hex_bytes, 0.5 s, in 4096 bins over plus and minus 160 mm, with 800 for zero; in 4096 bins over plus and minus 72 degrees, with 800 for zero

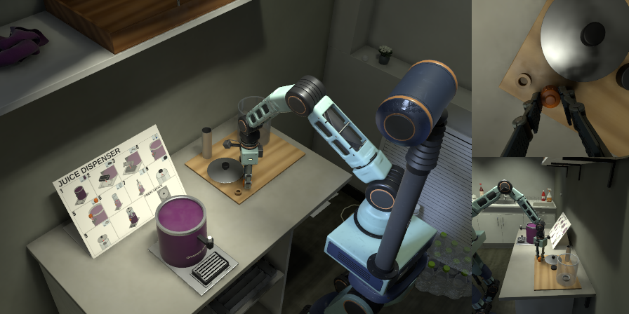R 69 1404 1387, -1 100 -1, -7 1 100, 32. Base. Camera 2245, 1 68 73, 100 -2 0

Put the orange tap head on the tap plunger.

80380162A800800800CBA800800800
